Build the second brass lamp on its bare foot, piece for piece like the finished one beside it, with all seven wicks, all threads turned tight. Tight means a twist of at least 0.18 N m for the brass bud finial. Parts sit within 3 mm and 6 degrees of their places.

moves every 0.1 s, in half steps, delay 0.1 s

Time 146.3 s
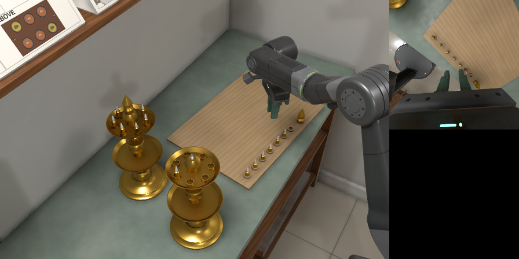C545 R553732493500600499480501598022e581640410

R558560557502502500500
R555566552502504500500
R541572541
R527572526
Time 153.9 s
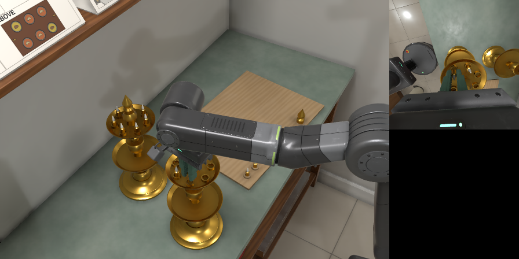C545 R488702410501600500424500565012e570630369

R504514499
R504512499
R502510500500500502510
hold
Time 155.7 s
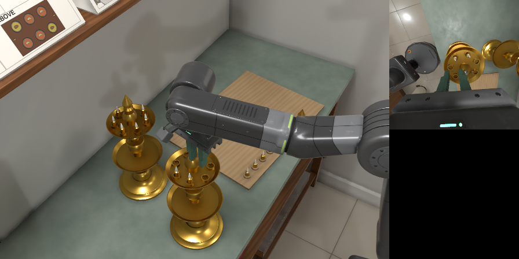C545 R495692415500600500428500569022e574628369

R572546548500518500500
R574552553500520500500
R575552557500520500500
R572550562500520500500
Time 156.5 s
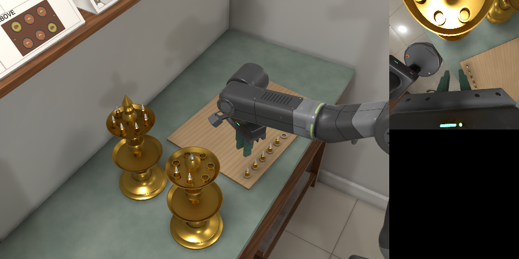C545 R525715442499600500451500587022e585626376

R554544581500520498500
R552544582500522500500
R552544582502522500500
R550542582502520500500
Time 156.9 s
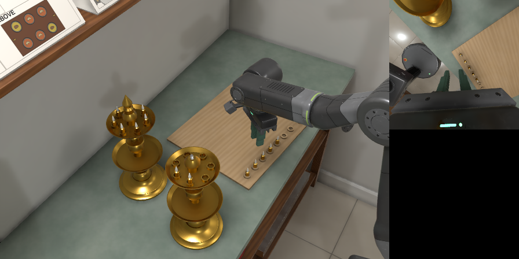C545 R537725460500600499467501594022e582629387

R550542582502520500500
R552544582502522500503
R552544582502522500500
R549544580502520500500
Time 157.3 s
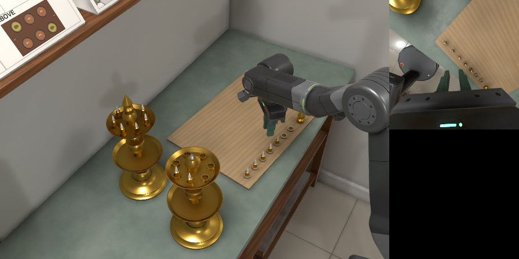C545 R548735479500600499482501598022e581635401

R547546577502520500500
R545550569500518500500
R534560553500514502500
R524568537502510501500
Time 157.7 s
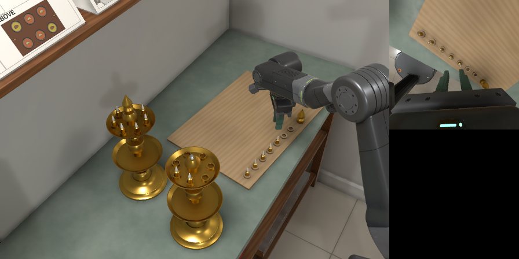C545 R558747496500600499497501600025e581644416

R513558519
R506544507502502500500
R504522499
hold
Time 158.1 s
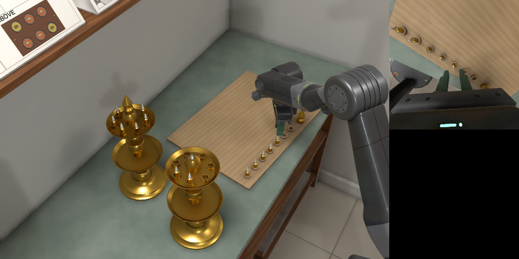C545 R561759500500600500500500600025e580650424

hold
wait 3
R500498498
R499498496
hold
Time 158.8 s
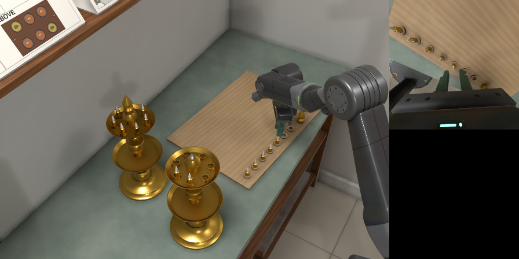C545 R560759500500600500500500600025e579651424

hold
hold
R501518498
R501538498
R500546498
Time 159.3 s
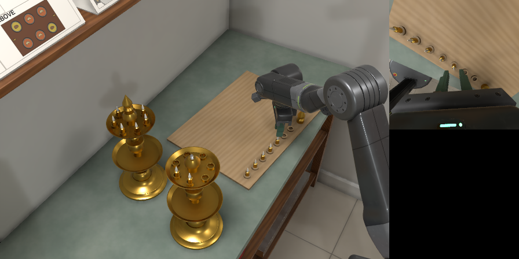C545 R560761500500600500500500600025e579651424

R500544498
R501532498
R501520498
hold
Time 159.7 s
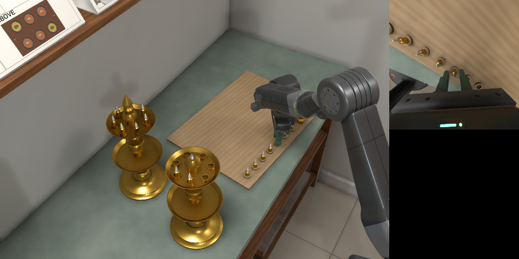C545 R560770500500600500500500600025e577655428

R501500498
R501498498500500500475
hold
hold
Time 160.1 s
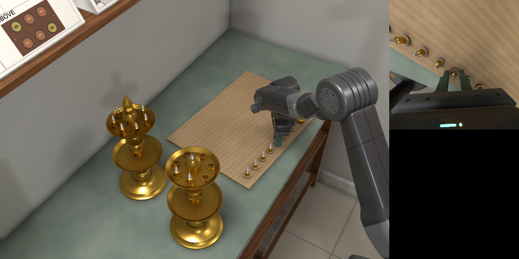C545 R560772500500600500500500600025e577656429

hold
hold
hold
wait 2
R501478498
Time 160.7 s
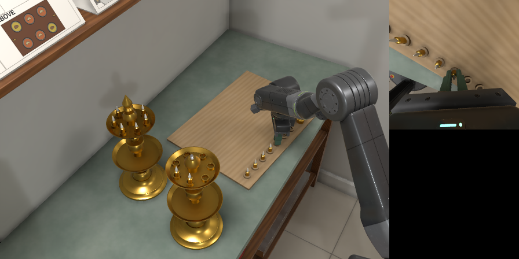C545 R560772500500600500500500600012e577656429

R500456498
R496442493
R488440486
R475442473500498500500
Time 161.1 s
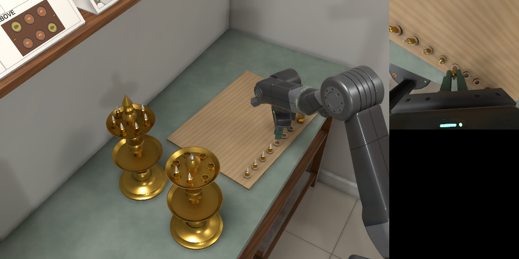C545 R560764500500600500500500600012e578652425

R459446461500496500500
R448442449500496500500
R440436443500496500500
R437434438500494500500
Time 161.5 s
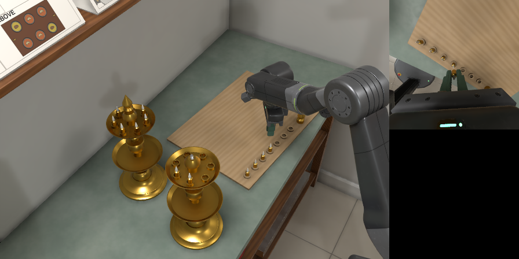C545 R549749490500600500498500600012e577645416

R437434438498494500500
R437434440498496500500
R437434440500496500500
R437434440500494500500
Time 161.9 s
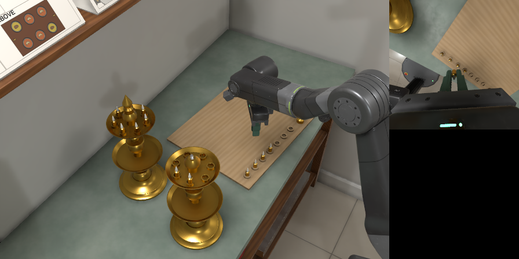C545 R535735477500600500494500600012e575639404

R437434440
R437436440498496500500
R437434438498494500500
R437434438
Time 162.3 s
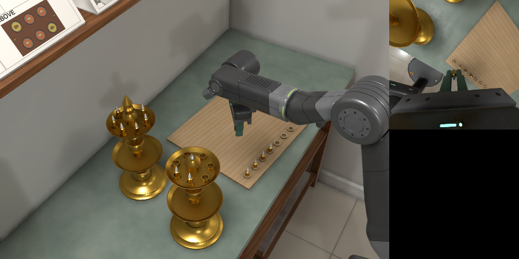C545 R521721464501600500490500600012e573635394

R439434439500496502500
R439434439500494502500
R437434440500494500500
R437436440500496500500
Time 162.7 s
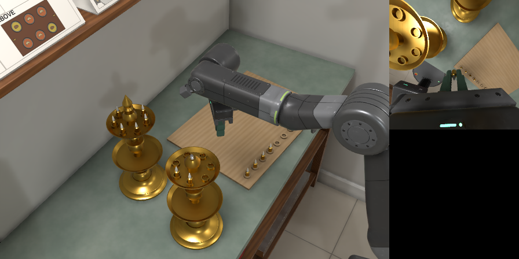C545 R506706451500600500486500599012e571633386

R437438440498496500500
R437450438498496500500
R437466438
R440482441500498500500
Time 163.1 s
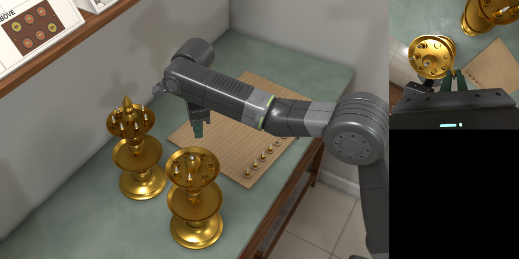C545 R491694437501600500484500599012e566634382

R445496446
R456512458
R469522469
R483532484
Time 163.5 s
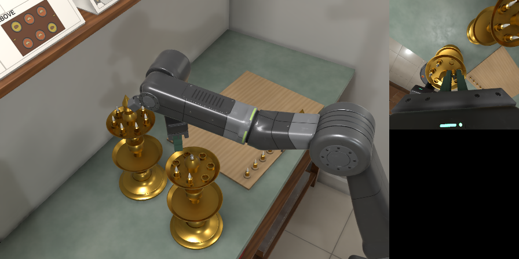C545 R480694427501600500483500599012e559637378

R494534493
R501520498
R504504499
hold
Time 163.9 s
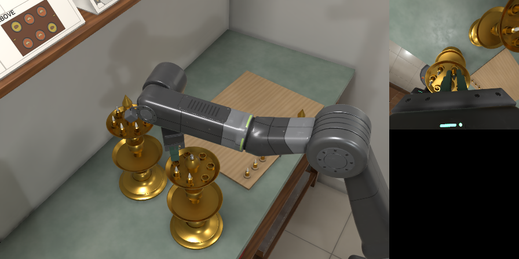C545 R478700425501600500483500599012e558638378

hold
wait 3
R502500501
hold
hold
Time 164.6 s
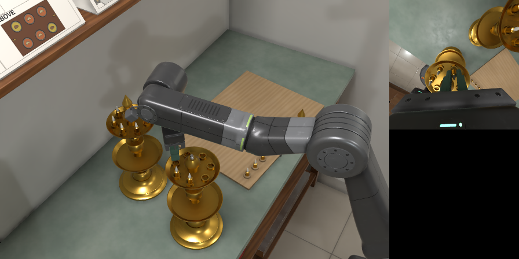C545 R478700426500600500483500599012e558638378

hold
R503508497
R503516497
R501518498
R502514500
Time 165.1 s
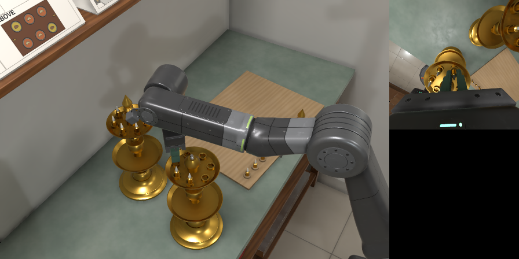C545 R479702426500600500483500599012e558638378

R502512500
R502510500500500500510
hold
R502500500
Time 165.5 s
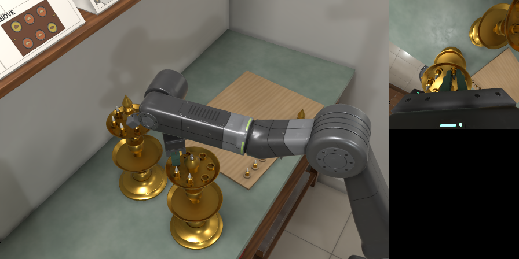C545 R479706426501600500483500599012e557638378

hold
hold
hold
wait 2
R501474498
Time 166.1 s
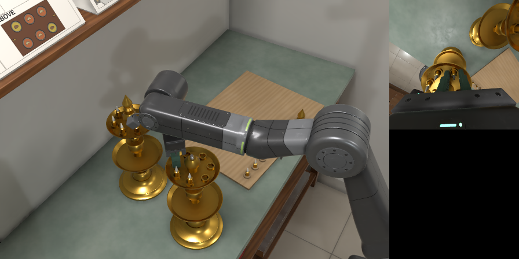C545 R479706426501600500483500599022e557638378

R502450500
R504436501
R508438506500502500500
R517460525500506500500
